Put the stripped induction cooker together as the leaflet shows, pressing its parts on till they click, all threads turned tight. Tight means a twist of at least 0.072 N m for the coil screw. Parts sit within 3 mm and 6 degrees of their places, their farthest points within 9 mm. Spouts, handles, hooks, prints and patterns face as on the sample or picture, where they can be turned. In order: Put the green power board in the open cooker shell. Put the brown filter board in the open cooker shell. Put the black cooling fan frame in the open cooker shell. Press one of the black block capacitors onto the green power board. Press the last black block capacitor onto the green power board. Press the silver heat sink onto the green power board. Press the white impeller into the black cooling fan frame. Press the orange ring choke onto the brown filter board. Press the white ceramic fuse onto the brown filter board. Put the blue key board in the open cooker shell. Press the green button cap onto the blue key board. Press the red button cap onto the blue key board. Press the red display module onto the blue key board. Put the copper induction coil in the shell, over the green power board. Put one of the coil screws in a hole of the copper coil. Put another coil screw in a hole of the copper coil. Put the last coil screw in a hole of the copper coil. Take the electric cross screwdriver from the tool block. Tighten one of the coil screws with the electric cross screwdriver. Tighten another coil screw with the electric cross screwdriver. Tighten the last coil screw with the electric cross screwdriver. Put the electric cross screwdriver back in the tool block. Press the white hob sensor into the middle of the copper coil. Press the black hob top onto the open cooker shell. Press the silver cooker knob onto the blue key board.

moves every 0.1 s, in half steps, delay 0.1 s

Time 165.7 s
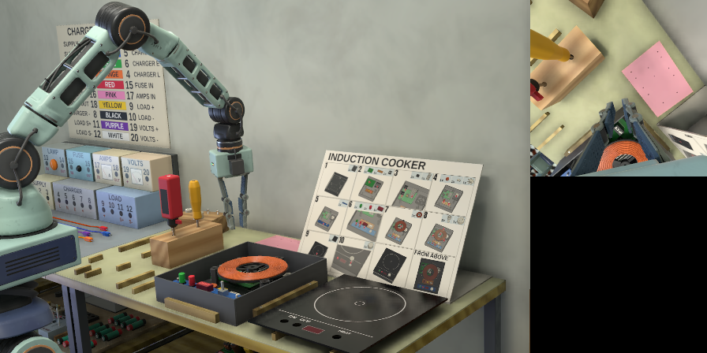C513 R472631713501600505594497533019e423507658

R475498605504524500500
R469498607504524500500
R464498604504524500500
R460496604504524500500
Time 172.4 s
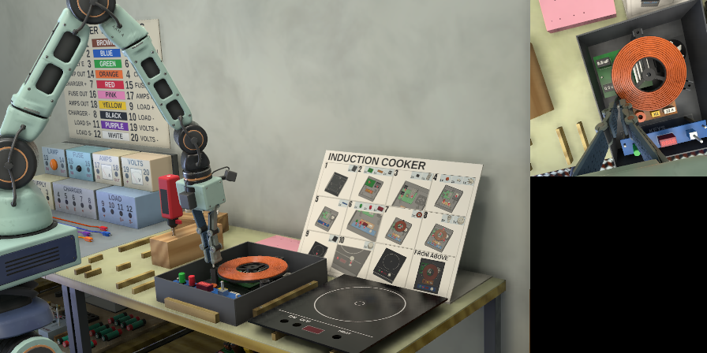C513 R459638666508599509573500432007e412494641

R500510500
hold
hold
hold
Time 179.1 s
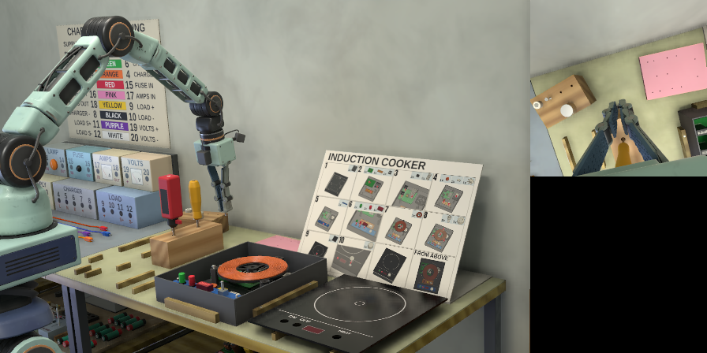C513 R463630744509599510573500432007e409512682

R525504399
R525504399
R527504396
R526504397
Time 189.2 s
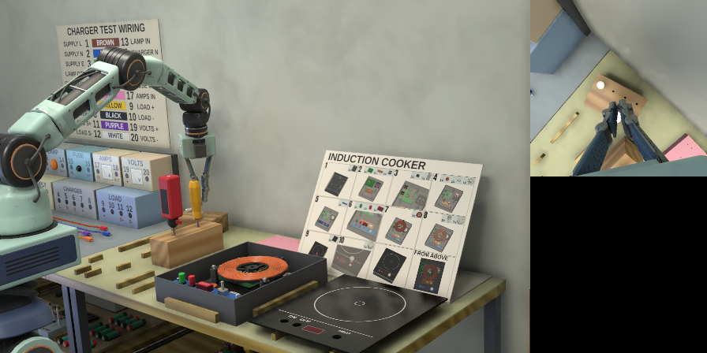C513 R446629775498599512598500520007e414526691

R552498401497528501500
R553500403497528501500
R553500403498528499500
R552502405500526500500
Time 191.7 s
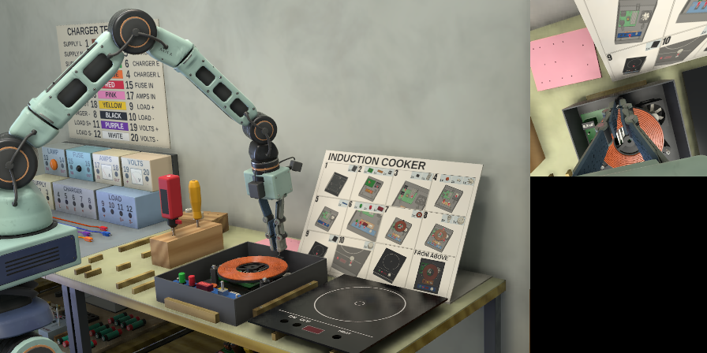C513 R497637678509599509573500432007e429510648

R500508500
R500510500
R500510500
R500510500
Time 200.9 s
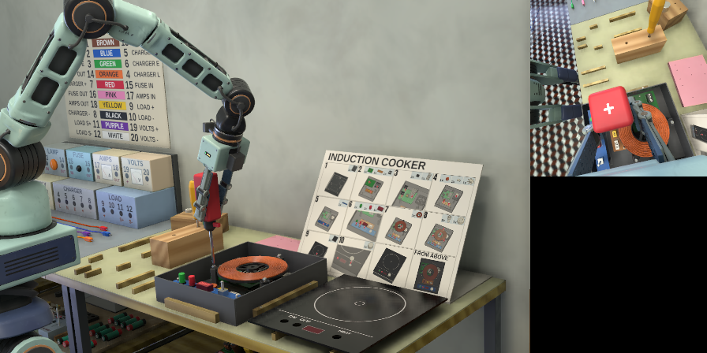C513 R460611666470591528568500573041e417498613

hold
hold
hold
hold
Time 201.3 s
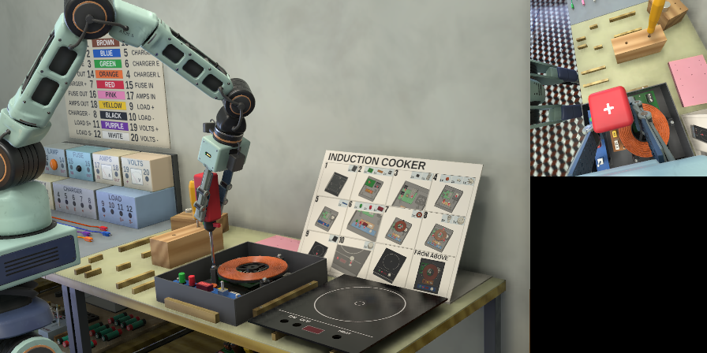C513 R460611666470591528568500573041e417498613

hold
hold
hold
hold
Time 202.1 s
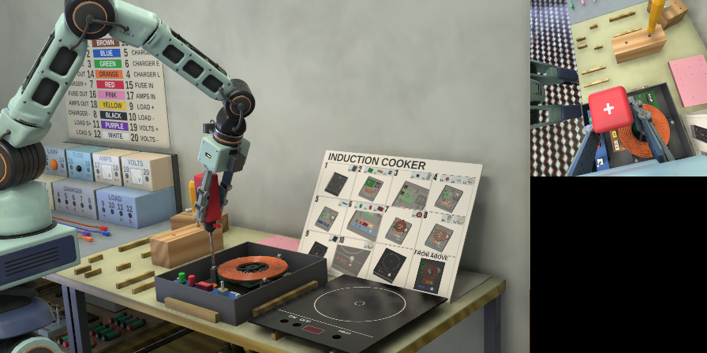C513 R460612666470591528568500573041e417498613

hold
hold
hold
hold
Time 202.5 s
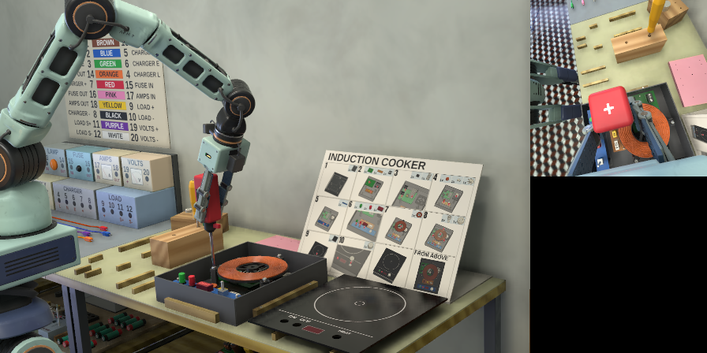C513 R460612666470591528568500573041e417498613

hold
hold
hold
hold
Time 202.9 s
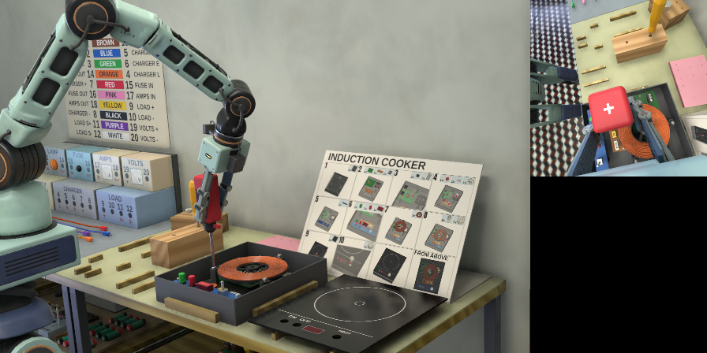C513 R460612666470591527567500574041e417498613

hold
hold
hold
hold
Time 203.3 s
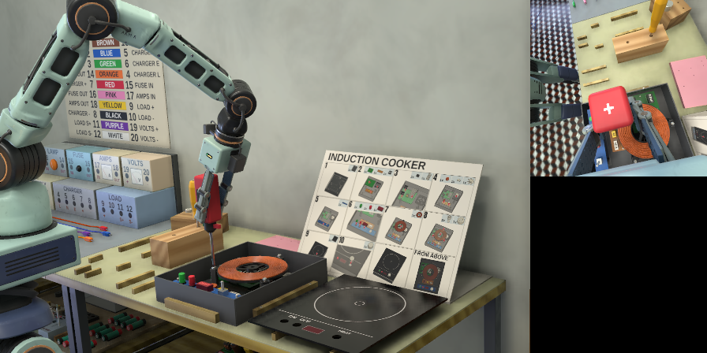C513 R460612666469591527567500575041e418499613

R501508498
R500500500500502500500
R500498500500494500500
R500494500500486500500
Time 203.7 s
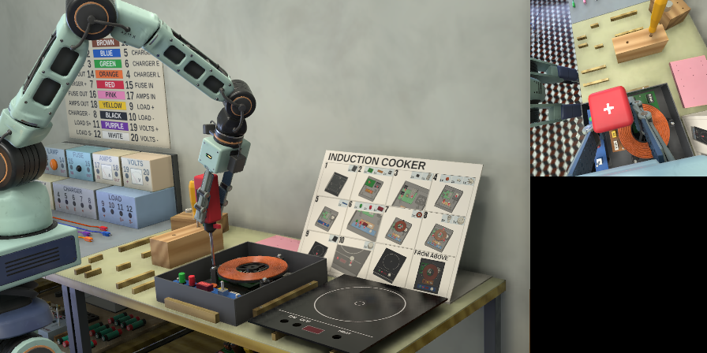C513 R460612666469591527566500575041e417498613

R500488500500488500500
R500482500
R501478498
R506474494
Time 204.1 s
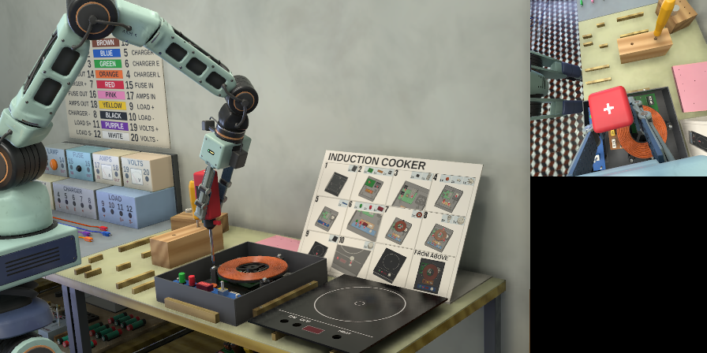C513 R460609666468591525561500579041e417498613

R521468480500506500500
R540466463500512500500
R559478444500524500500
R574496434500536500500
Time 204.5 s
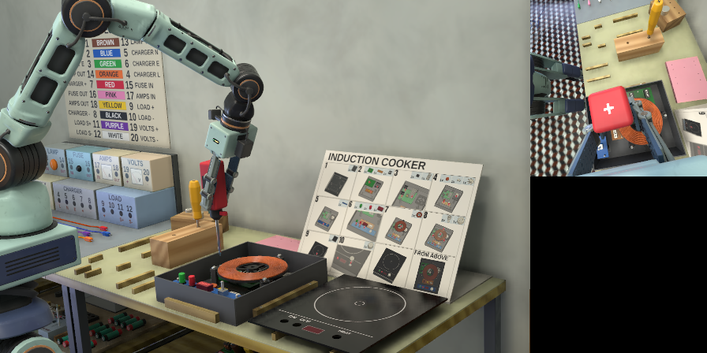C513 R466603660470591527566500575041e415497612

R579506430500540500500
R575510432500536500500
R567514439501530498500
R555518448501526498500
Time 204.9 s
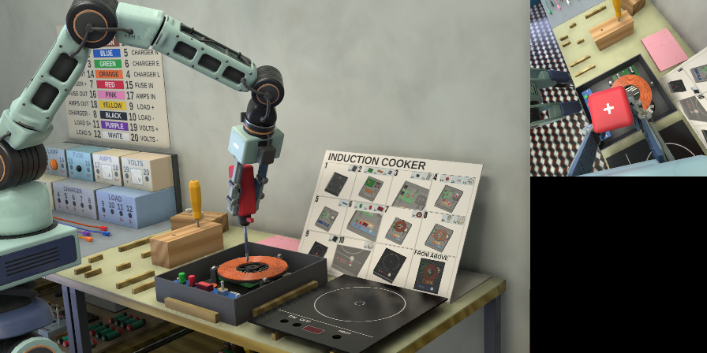C513 R482605645477591535584501554041e420502606

R536520465
R519516483500504500500e513518485
R506508497
R500502500
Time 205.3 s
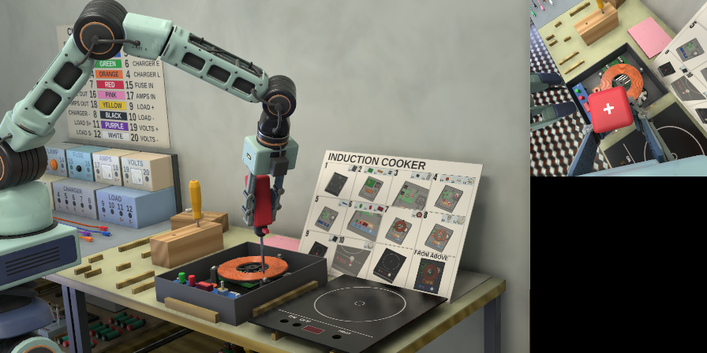C513 R489609639481591537589500546041e424507602

hold
R500498500
hold
R500502500
R500506500
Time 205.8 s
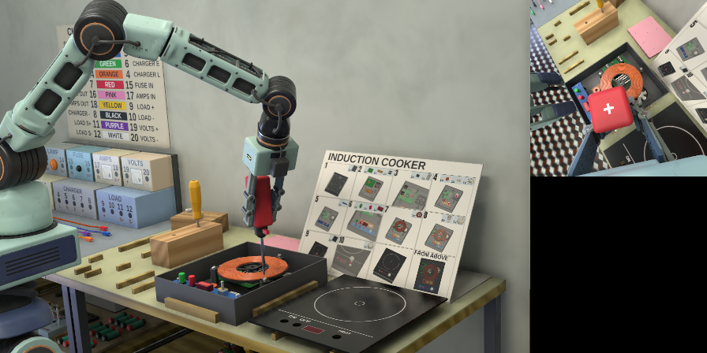C513 R489609639481591537589500546041e424507601

R500508500
R500508500
R498508499
R498508499
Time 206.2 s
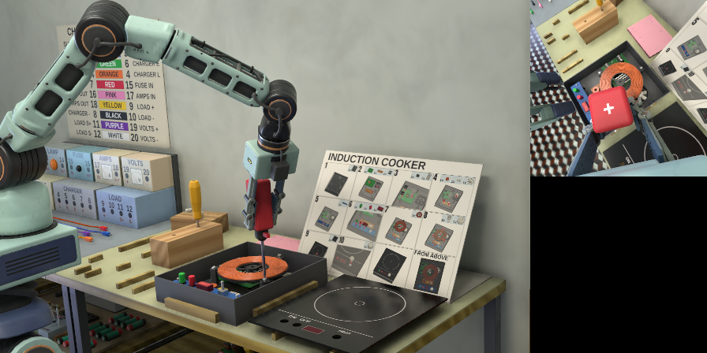C513 R489611639481591537589500546041e424508601

R500510500498500499500
R500516500
R500520500498500499500
R501522498
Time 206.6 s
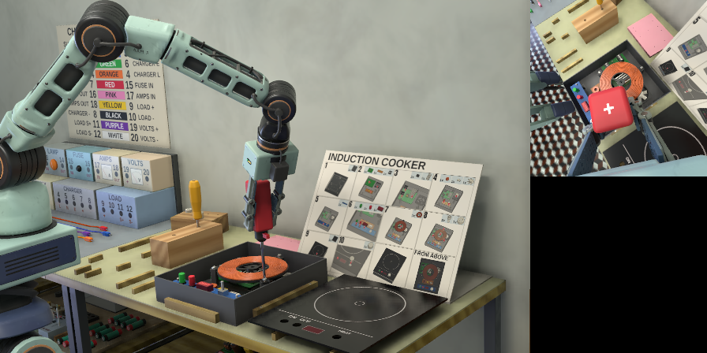C513 R489611639481591536589500546041e425508601

R501524498
hold
hold
hold
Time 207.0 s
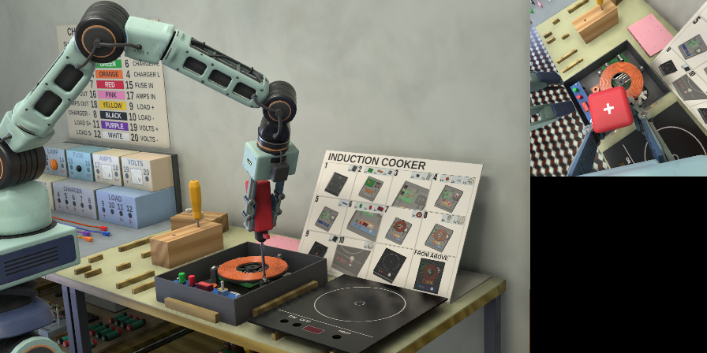C513 R489611639481591537589500546041e425509601

R500522500
hold
hold
hold
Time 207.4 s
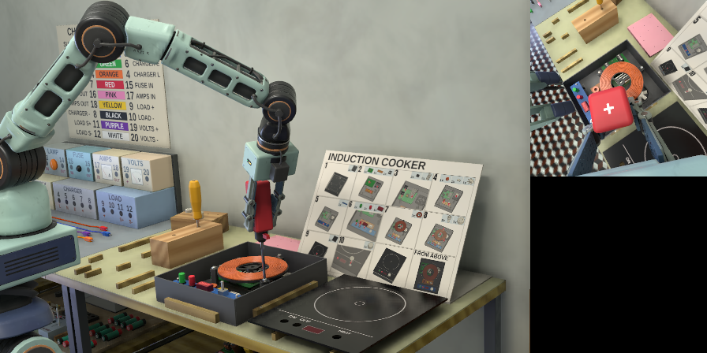C513 R489611639481591536589500546041e425509601

hold
hold
hold
hold
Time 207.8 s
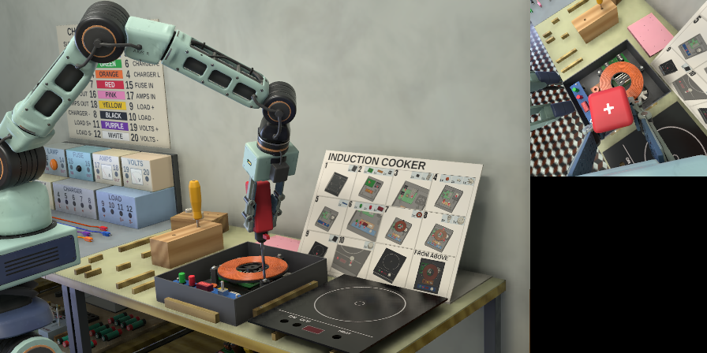C513 R489612639481591536589500546041e425509601

hold
hold
hold
hold
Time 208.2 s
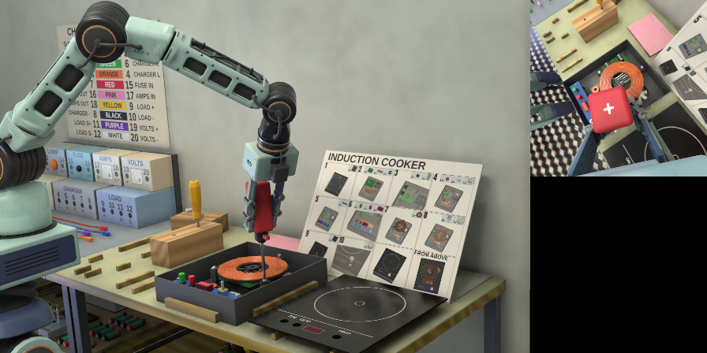C513 R489612639481591536589500546041e425509601

hold
hold
hold
hold
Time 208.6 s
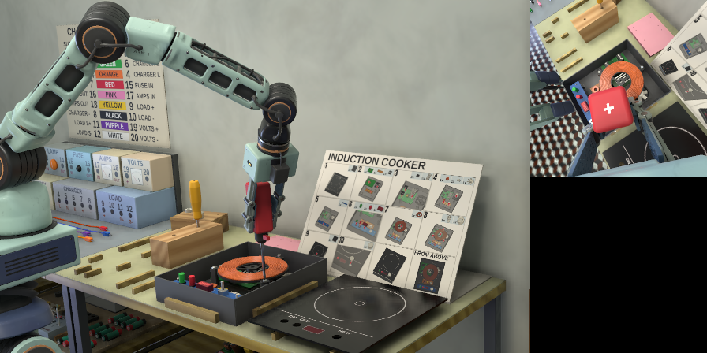C513 R489612639481591536589500546041e425509601

hold
hold
hold
hold
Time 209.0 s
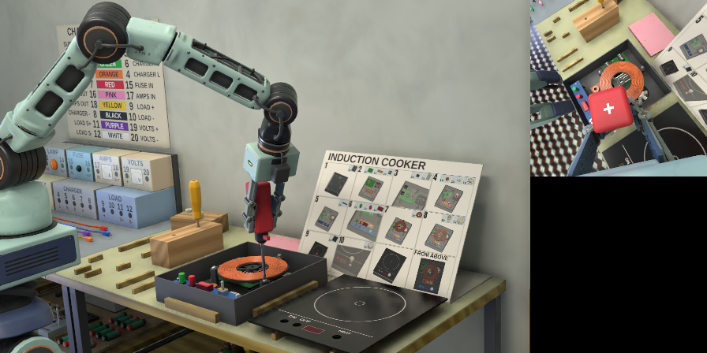C513 R489612639480591536588500547041e425509601

R499508497
R499500497501504498500
R501498498500494500500
R500494500500486500500
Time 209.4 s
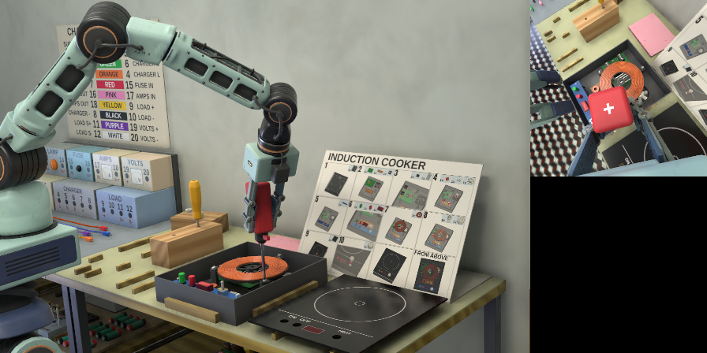C513 R489612639480591536588500548041e425509601

R500488500500488500500
R500482500
R500476500
R502474505
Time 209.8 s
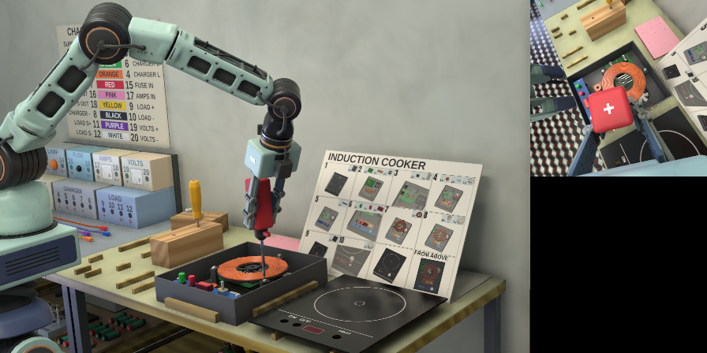C513 R489609639478591535585500553041e425509602

R505468528500502500500
R511466554
R517478579500504500500
R520496594500508500500
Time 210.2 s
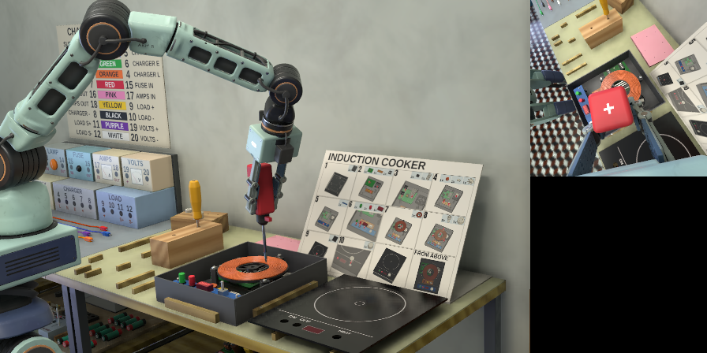C513 R491603647478591535585500552041e425507605

R522506600500508500500
R521510601503508499500
R519514589503506499500
R516518573501506498500
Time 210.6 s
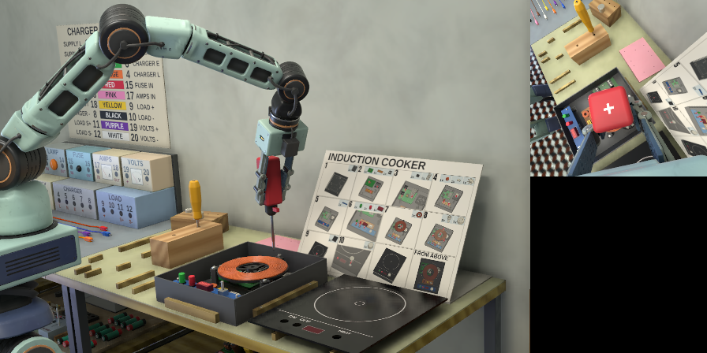C513 R496605669480591536588500547041e431510614

R510518547
R506514526
R502508508
hold
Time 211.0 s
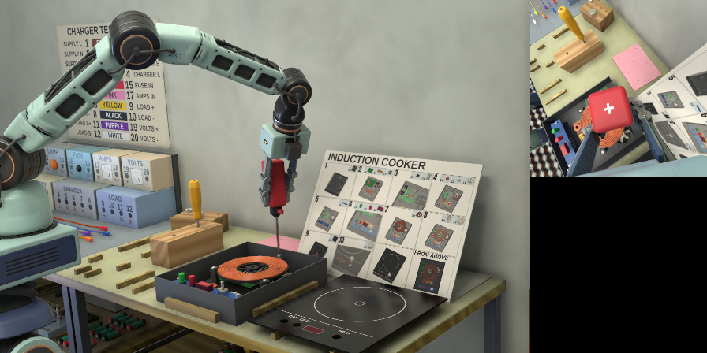C513 R498609678481591536589500546041e435514620

hold
hold
R501500498
R501504498
R501508498
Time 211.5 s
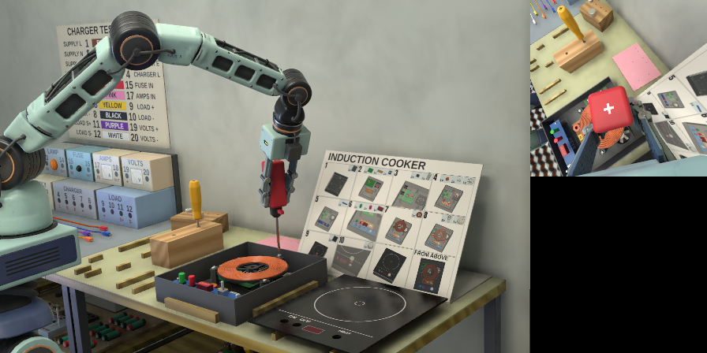C513 R498609678481591537589500546041e435514620

R500508500
R500508500
R498508499
R500510500
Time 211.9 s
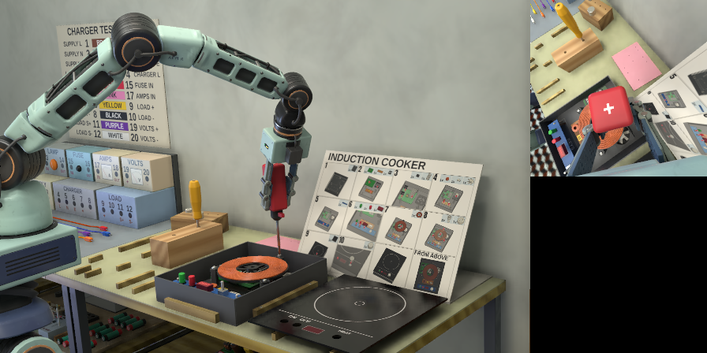C513 R498611678481591537589500546041e436515620

R500514500
R500518500498500499500
R500520500
R501522498
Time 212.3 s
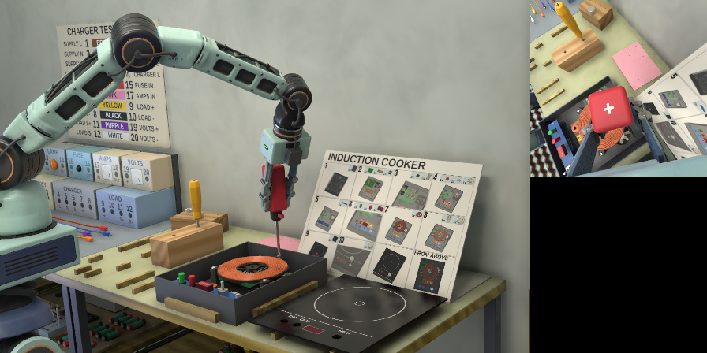C513 R498611678481591537589500546041e436515620

hold
hold
hold
hold
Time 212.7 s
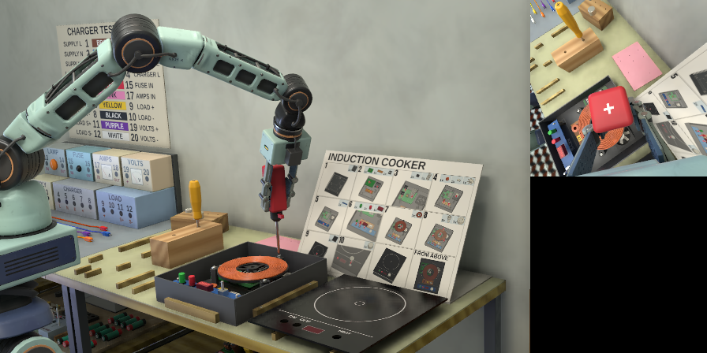C513 R498611678481591537589500546041e436515620

hold
hold
hold
hold
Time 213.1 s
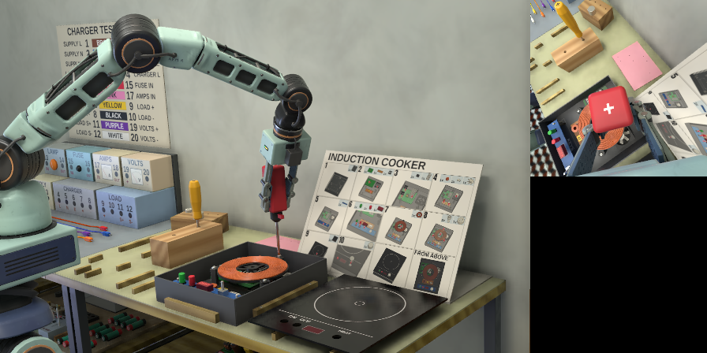C513 R498612678481591537589500546041e436515620

hold
hold
hold
hold
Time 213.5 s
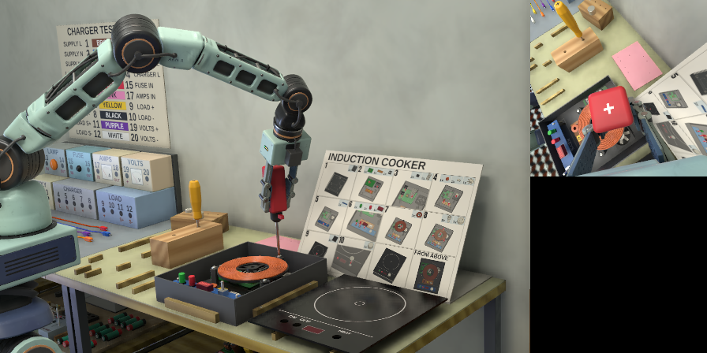C513 R498612678481591537589500546041e436516620

hold
hold
hold
hold
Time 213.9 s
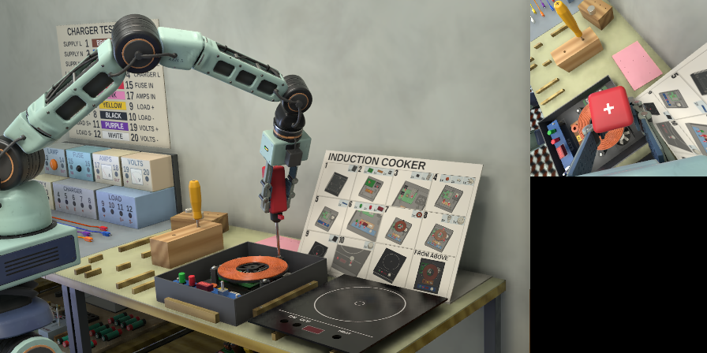C513 R498612678481591537589500546041e436516620

hold
hold
hold
hold
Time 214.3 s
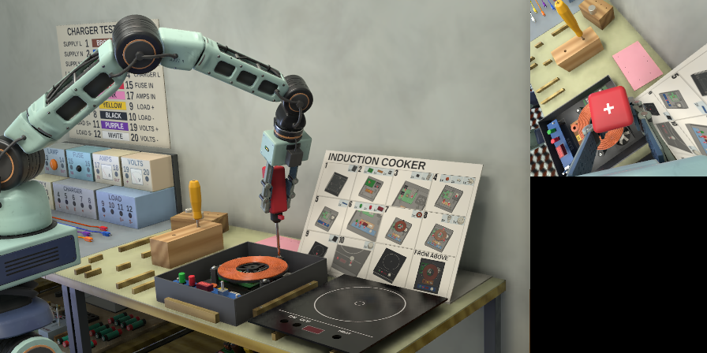C513 R498612678480591537588500547041e436516620

hold
hold
R500508500
R500500500500502500500
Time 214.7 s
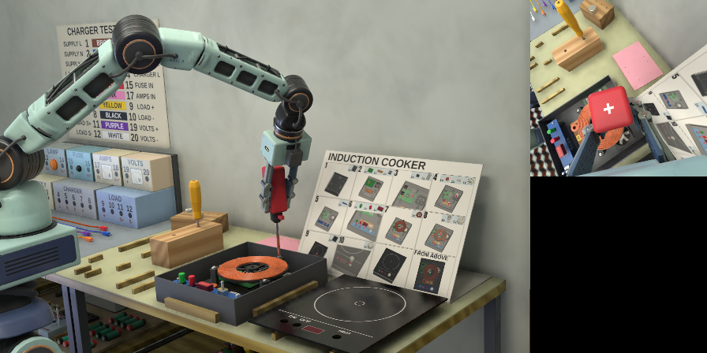C513 R498612678481591537588500547041e436516620

R501498498500494500500
R501494498500486500500
R500488500500488500500
R500482500
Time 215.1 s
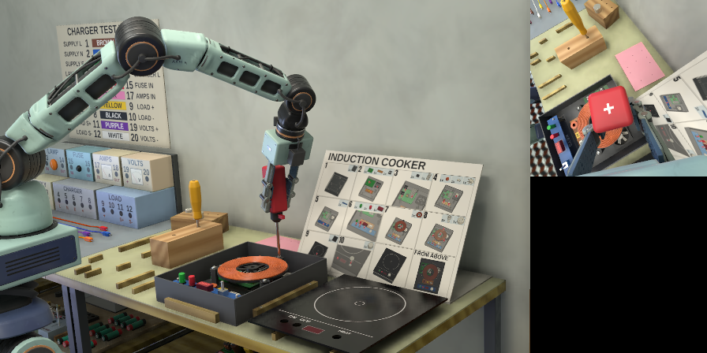C513 R498611677478591535585500553041e437517620

R497476501
R494472503
R476464514500498500500
R452460528500496500500
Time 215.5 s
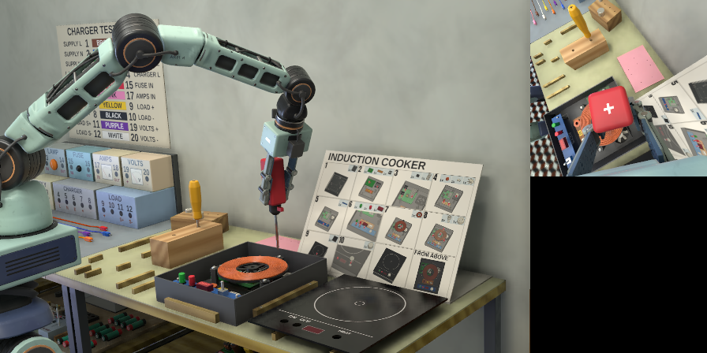C513 R497606678478591535585500553041e436515621

R428468542500492500500
R414480550500488500500
R407490555499488502500
R405494554499488502500
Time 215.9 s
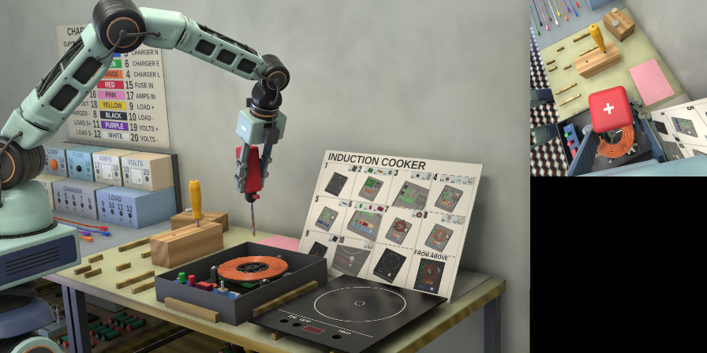C513 R481601688476591533581500559041e428505623

R406496552502488501500
R408496553502490501500
R409496552499490502500
R408496553499488502500
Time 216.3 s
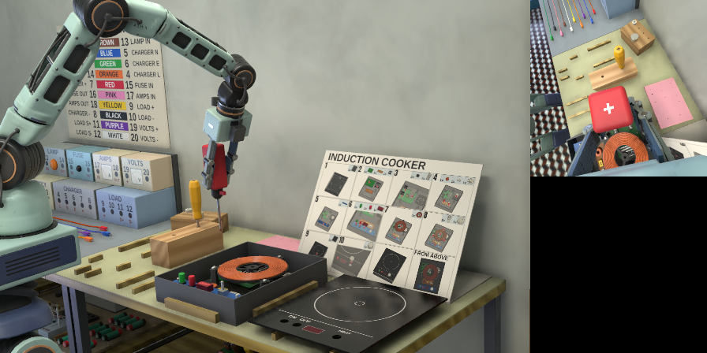C513 R458600701473591531575500566041e417496628

R405498554502488501500
R409498552502490501500
R419502546502490501500
R431506541501490503500
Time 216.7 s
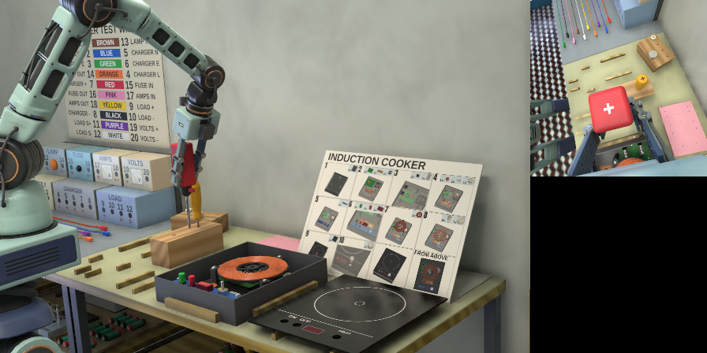C513 R440600712471591529570500571041e412493632

R456512525
R476514514
hold
hold
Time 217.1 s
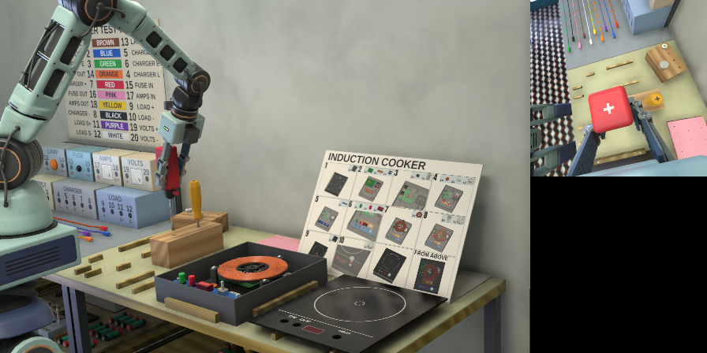C513 R431603717469591528568500573041e411493635

R501498498
hold
R500500500
R500510500
R498522499499500497500
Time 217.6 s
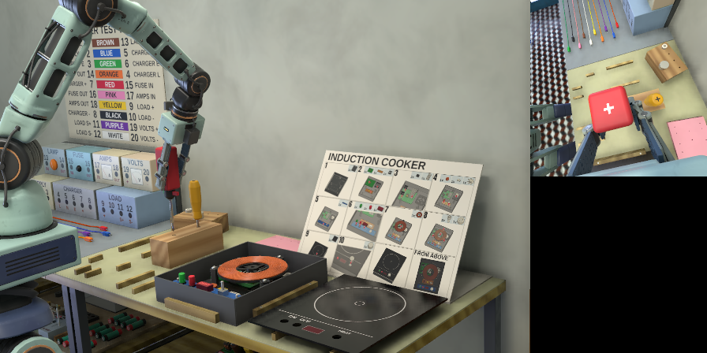C513 R431604717469591528568500573041e411493635

R499534497
R500542500
R502552501
R501560498
